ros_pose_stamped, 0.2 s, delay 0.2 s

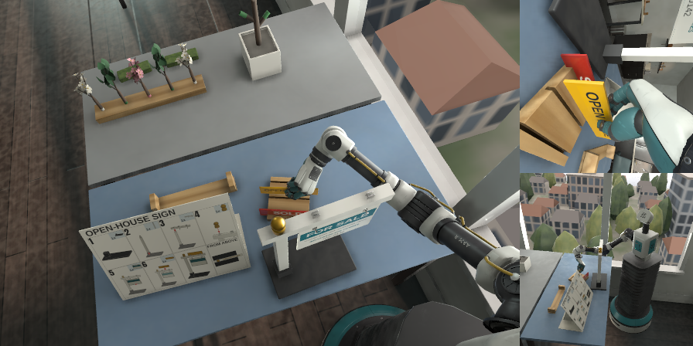R 591 -312 856, 65 28 -71, -40 92 -1, 0, tips 15 38 124, 25 53 126, 6 54 125, -10 42 57, -22 41 51. Base. Camera 363 106 1891, 30 -37 -88, -87 -48 -9
pose: {position: {x: 0.5905, y: -0.3119, z: 0.8560}, orientation: {x: -0.188, y: 0.905, z: 0.075, w: 0.374}}
gripper: {position: 0.0004}
thumb: {thumb_x: 0.0151, thumb_y: 0.0383, thumb_z: 0.1243}
index: {index_x: 0.0246, index_y: 0.0531, index_z: 0.1257}
middle: {middle_x: 0.0061, middle_y: 0.0543, middle_z: 0.1252}
ring: {ring_x: -0.0104, ring_y: 0.0417, ring_z: 0.0567}
little: {little_x: -0.0218, little_y: 0.0414, little_z: 0.0510}
base: {forward: 0.0000, left: 0.0000, turn_left: 0.000}

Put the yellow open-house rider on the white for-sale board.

pose: {position: {x: 0.5852, y: -0.3103, z: 0.8756}, orientation: {x: -0.191, y: 0.903, z: 0.084, w: 0.375}}
gripper: {position: 0.0000}
thumb: {thumb_x: 0.0162, thumb_y: 0.0497, thumb_z: 0.1203}
index: {index_x: 0.0226, index_y: 0.0459, index_z: 0.1230}
middle: {middle_x: 0.0054, middle_y: 0.0484, middle_z: 0.1221}
ring: {ring_x: -0.0106, ring_y: 0.0419, ring_z: 0.0567}
little: {little_x: -0.0214, little_y: 0.0414, little_z: 0.0507}
base: {forward: -0.0001, left: 0.0001, turn_left: 0.000}
